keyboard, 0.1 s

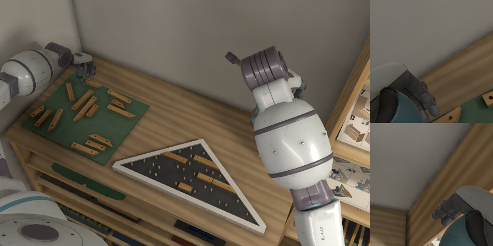R 265 823 729, 0 100 0, 78 0 62, 119, tips 21 -14 152, 30 130 154, 6 130 155. L -397 1323 1322, 0 100 -1, -39 -1 -92, 25, tips 21 -35 153, 33 -81 155, 9 -80 155. Base. Camera 1391, 3 78 63, 100 -3 0

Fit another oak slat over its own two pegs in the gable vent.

L> a3 w3
